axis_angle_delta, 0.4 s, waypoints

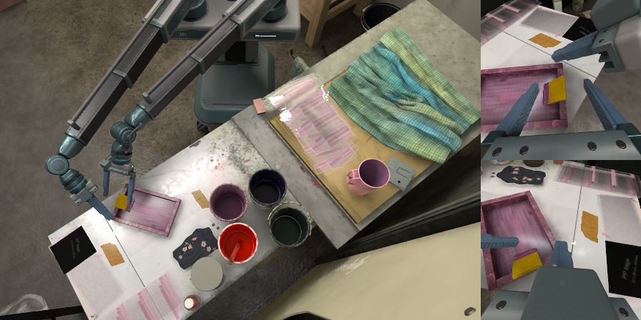R 957 -386 53, 54 54 -65, 71 -70 0, 0. L 886 -368 54, 74 -19 -65, -25 -97 1, 80. Camera 1162 90 1153, -36 -2 -93, -3 100 -1

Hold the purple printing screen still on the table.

right position: -0.1 0.0 -0.8; rotation: -0.70 0.71 0.00 2.2; gripper: 0.0
left position: 0.3 0.1 -0.9; rotation: 0.35 0.93 0.00 2.7
